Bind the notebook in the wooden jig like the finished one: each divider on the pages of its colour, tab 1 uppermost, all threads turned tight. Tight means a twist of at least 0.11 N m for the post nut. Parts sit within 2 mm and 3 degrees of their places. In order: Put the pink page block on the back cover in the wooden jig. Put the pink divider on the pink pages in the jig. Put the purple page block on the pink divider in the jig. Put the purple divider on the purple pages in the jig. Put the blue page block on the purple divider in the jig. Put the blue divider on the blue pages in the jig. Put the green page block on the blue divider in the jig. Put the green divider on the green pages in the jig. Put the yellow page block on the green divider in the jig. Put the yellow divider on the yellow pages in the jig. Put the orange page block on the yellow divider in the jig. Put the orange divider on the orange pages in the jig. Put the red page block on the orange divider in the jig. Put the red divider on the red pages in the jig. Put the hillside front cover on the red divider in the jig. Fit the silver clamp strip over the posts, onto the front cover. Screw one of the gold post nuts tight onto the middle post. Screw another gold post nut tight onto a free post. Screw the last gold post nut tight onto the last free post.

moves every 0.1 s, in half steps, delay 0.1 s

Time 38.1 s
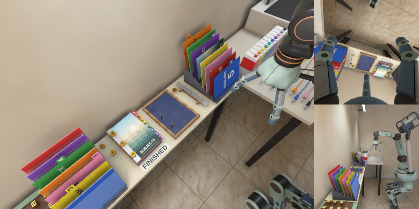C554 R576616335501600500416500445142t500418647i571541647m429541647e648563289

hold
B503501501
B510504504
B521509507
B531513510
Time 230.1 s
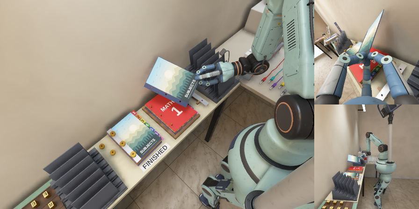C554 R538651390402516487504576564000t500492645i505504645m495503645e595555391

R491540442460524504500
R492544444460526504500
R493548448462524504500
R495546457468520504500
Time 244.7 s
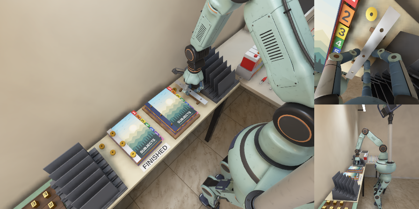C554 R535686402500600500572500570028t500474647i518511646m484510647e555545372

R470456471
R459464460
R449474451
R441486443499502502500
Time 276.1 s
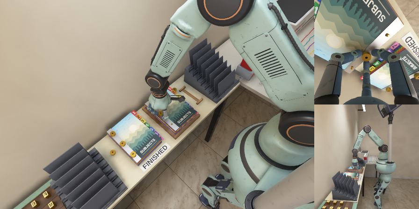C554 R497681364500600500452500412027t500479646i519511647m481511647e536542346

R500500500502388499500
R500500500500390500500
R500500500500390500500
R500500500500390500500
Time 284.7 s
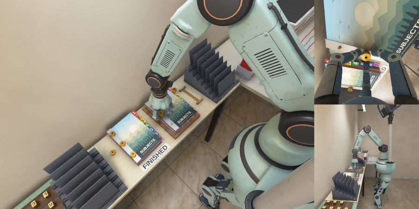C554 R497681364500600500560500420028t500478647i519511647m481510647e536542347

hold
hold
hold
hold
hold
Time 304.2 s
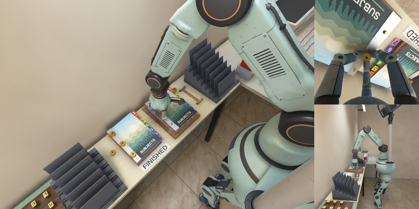C554 R497682364500600500432500427018t500483646i514509646m485509646e536543347

R502498501498602499500
R502498501498604499500
R502498501500594500500
R501498498500574500500
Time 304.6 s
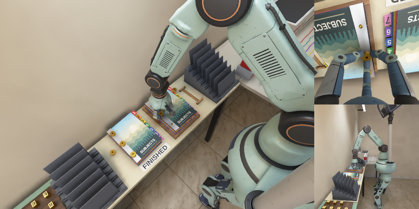C554 R497682364500600500400500504018t500483646i514509647m485509646e536543347

R501498498499560502500
R502498501499556502500
R500498500500554500500
R500498500500554500500t500507496i488495494m508492495
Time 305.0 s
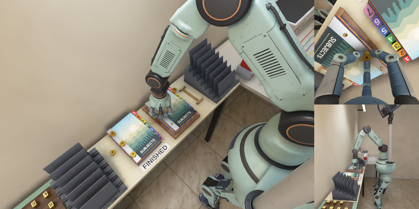C554 R497682365500600500415500552018t500483646i515508647m486509646e536543347

R500498500500556500500t500506497i488496494m506493496
R500500500500556500500t500508497i486497494m507492496
R500500500500546500500t500509496i484498493m508490495
R500498500500532500500m508489494
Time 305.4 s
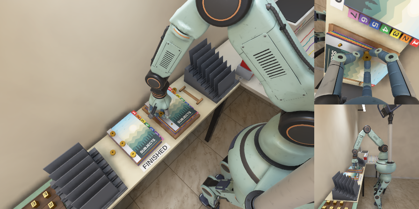C554 R497682364500600500439500579018t500483646i516505647m487510646e536543347

R502498501500522500500i483500493m508488494
R502500501500518500500m508487494
R502500501499518502500i483501493
R502498501499520502500
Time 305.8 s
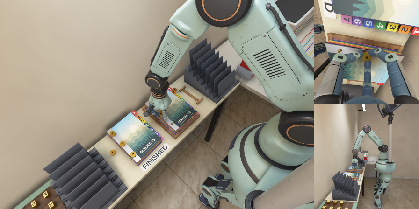C554 R497682364500600500459500591017t500484646i516505646m487511646e536543347

R500500500500500500500i482502493m507486494
hold
hold
hold
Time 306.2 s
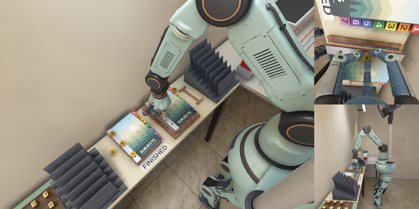C554 R497682364500600500463500593017t500484646i515505646m487511646e536543347

Ri483502493m507485494
Ri484500493m508487494
Rt500504498i493500497m504494497
Rt500499500i500501500m500501500
Rt500498500i502502500m498501500
Rt500496500i503503500m496501500
Rt500488500i510508500m489504500
Rt500477500i520515499m479510500
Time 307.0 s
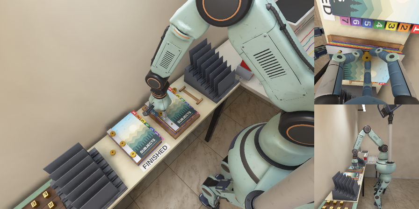C554 R497682364500600500463500593023t500481646i518506647m485512646e536543347

Rt500469501i527518500m472514501
Rt500465500i530519500m468517500
Rt500464500i532519500m467518500
Rt500470499i526516499m473515499
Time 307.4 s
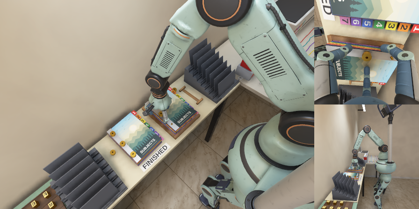C554 R497682364500600500463500593088t500447647i545525647m456526648e536543347

Rt500483499
hold
hold
hold
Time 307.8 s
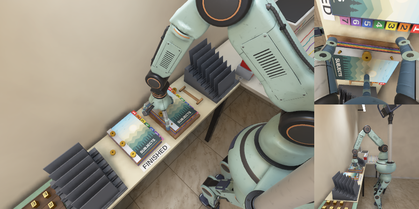C554 R497682364500600500463500593142t500418647i570540646m430541647e536543347

hold
hold
R500496500
R500492500
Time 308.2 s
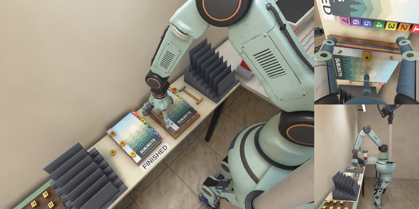C554 R497682364500600500463500593142t500418646i571541646m429541647e536543347

R500486500
R499478498500496500500
R495472495498492499500
R492468490499488498500
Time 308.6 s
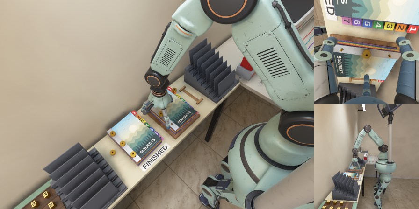C554 R497679364500600500462500593142t500418646i571541646m429541647e537541346

R489472487499480498500
R486480484499474498500
R482486483497472495500
R482492481497472495500
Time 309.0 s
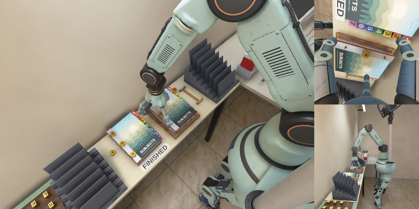C554 R494672361502600499447502585142t500418646i571541646m429541647e539538343

R480496480497470497500
R482496481497470497500
R482496481497470497500
R481498478497470497500
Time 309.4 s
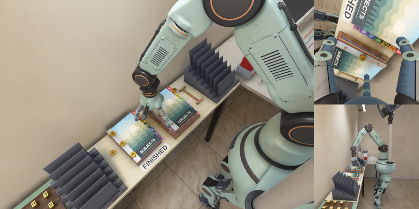C554 R491671357505600497432505573142t500418646i571541646m429541647e537539341

R483500479497470495500
R482500481497472497500
R482500481497472497500
R482500481497470497500
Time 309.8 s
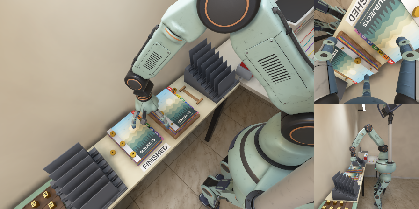C554 R487671352508600496416509553142t500418646i571541646m429541647e534540339

R483500479497470497500
R483500479497470497500
R483500479497470497500
R483500479497470497500
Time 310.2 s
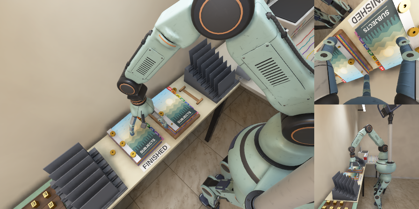C554 R483671348512599496406512532142t500418646i571541646m429541647e531542336

R483500479497472497500
R483500479497472497500
R483500479497470497500
R483500479497470497500
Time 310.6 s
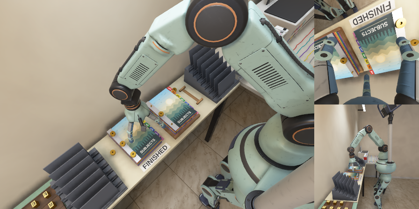C554 R479671343515599497402515510142t500418646i571541646m429541647e528544334

R483502477497470495500
R483502477497470495500
R483502479497470497500
R485502479497472497500
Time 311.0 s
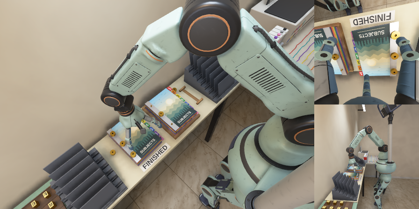C554 R476671338519598498403518487142t500418646i571541646m429541647e525547331

R485502478497470497500
R483500477495470497500
R483502477495472497500
R485504478497472497500
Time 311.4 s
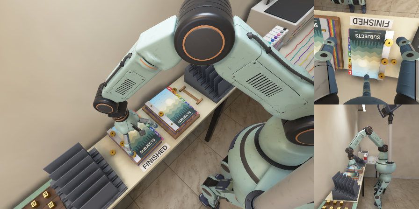C554 R473671334521598499407520468142t500418646i571541646m429541647e522550328

R483502477497470497500
R485504478497470497500
R485506478497470497500
R485506478497470497500
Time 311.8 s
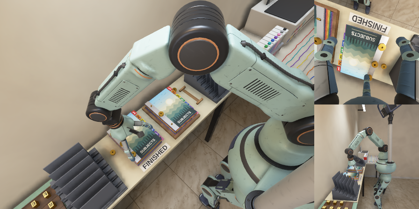C554 R469672329523597502418521447142t500418646i571541646m429541647e519553325

R483510477497470495500
R485514478497472495500
R487518480497474497500
R488518482497478497500
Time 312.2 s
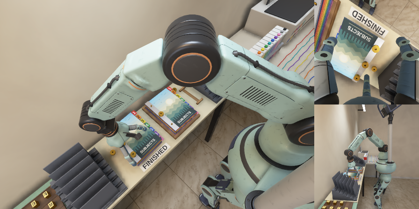C554 R466675324526596505434522428142t500418646i571541646m429541647e516557321

R493516488497484497500
R496514493498488499500
R497508495
R499504498500498500500
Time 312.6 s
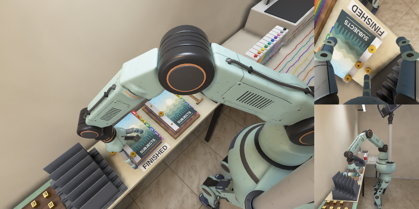C554 R464678321527596506443521421142t500418646i571541646m429541647e514560319

hold
hold
hold
R502510501
R502520501
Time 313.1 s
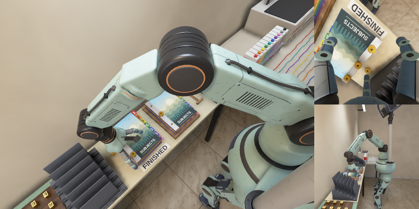C554 R464678321527596507443521420142t500418646i571541646m429541647e513561319

R499532502
R499534502
R500530500
R500520500
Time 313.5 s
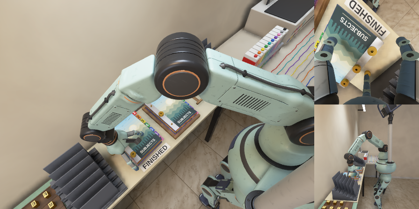C554 R464684321527596507443521420142t500418646i571541646m429541647e511565319

R500512500
R500506500
R500504500
hold
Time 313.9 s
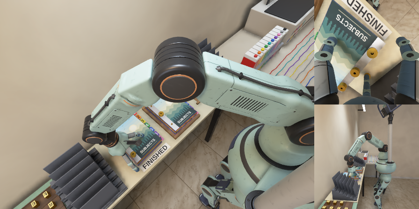C554 R464687321527596507443521420142t500418646i571541646m429541647e510567319

hold
hold
hold
R500504500
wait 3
R498504501
R493504504m499500500
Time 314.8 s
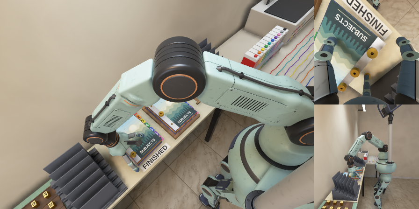C554 R464688321526596507443521420142t500418646i571541646m429541647e511566319

R488504505
R483504508
R483504508
R483504508m497501498
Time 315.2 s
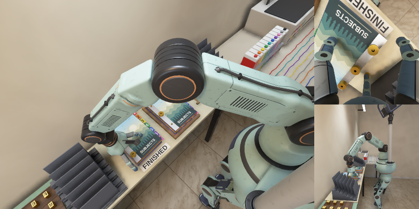C554 R462687322526596507443521420142t500418646i571541646m431540648e510568319

R481504508
R481504508m497501498
R483504508m497501499
R483502508
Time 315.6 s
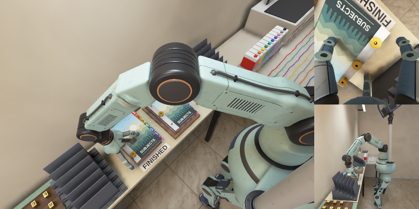C554 R458688324526596507443521420142t500418646i571541646m430541646e509571320

R483502508
R483502508
R486502507
R488502505
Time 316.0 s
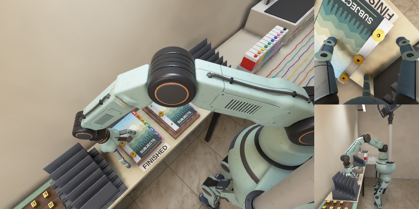C554 R455688325526596507443521420142t500418646i571541646m428541646e507574321

R493500502
R498494499
R500478500
R500462500m501500500
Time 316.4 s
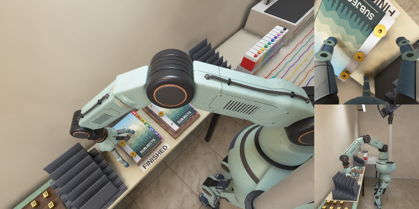C554 R453687326527596507443521420142t500418646i571541646m428541646e507575321

R502454501
R500454500
R500472500
hold
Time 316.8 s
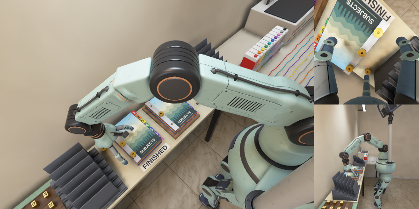C554 R454678326527596507443521420142t500418646i571541646m429541646e509569321

hold
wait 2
R500500500500498500500t500512500i489494500m512493500
R498500499
R494500500499498502500t500511500i490494500m511494500
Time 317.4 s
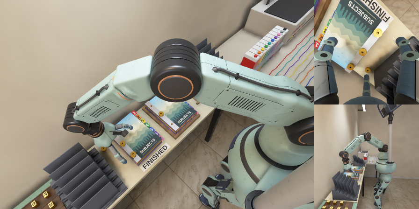C554 R453677326527596507444521420141t500421647i568539647m432539647e509569321

R491502502497496503500t500507500i490494500m510494500
R489502501497496503500t500506500i490494500m511494500
R489502501499496504500t500505500i490494500m511494500
R489502503499494504500t500506500i490494500m511494500
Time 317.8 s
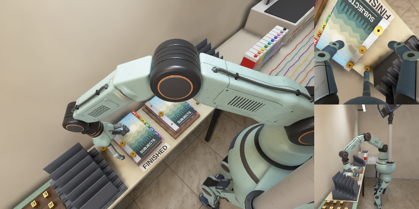C554 R452677326525597506445519418109t500435647i554531647m447530647e509569321

R489502503499494504500t500507500i490494500m511494500
R487502503499496504500t500508500i490494500m511494500
R487500503499496504500t500509500i490494500m510494500
R489500501499494504500t500509500i490494500m510494500
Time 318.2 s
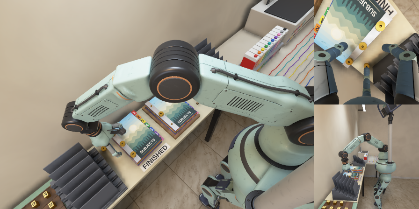C554 R449678327522597506448517416085t500443647i542524647m460523646e509570321

R489502501499494504500t500509500i489494500m510494500
R487502501499494504500t500511500i489494500m510494500
R487502503499496504500t500512500i489494500m510494500
R487502503499496504500t500512500i490494500m509495500
